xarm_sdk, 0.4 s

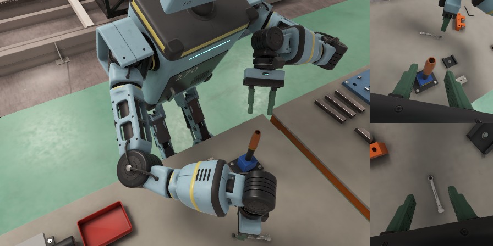R 592 -226 917, -2 -1 -100, -72 70 0, 56. L 402 1 1069, 54 -49 -68, -68 -74 0, 46. Base. Camera 708 -525 1691, -50 39 -77, 60 80 2
right.set_servo_cartesian([591.6, -226.0, 917.5, 179.9, -1.1, -134.3])
right.set_gripper_position(435)
left.set_servo_cartesian([402.2, 1.3, 1068.7, 179.9, -46.9, -42.5])
left.set_gripper_position(359)
base.move(0.0, 0.0, 0.0)

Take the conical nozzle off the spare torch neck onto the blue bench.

right.set_servo_cartesian([592.1, -220.9, 897.9, 180.0, -0.9, -134.2])
left.set_servo_cartesian([402.2, 1.5, 1068.4, 179.9, -46.9, -42.5])
